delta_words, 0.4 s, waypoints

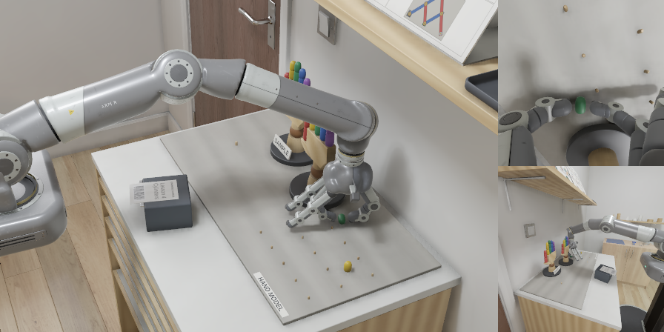R 221 1106 1304, -3 100 0, -100 -3 0, 26, tips 0 -26 158, 30 123 159, 0 23 160, -30 123 159. Base. Camera 1127, 0 59 81, 100 0 0

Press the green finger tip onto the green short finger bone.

R down 7 near 1 tipright 1 open 1t500500500i500502498m500500500r500503498 B500500500
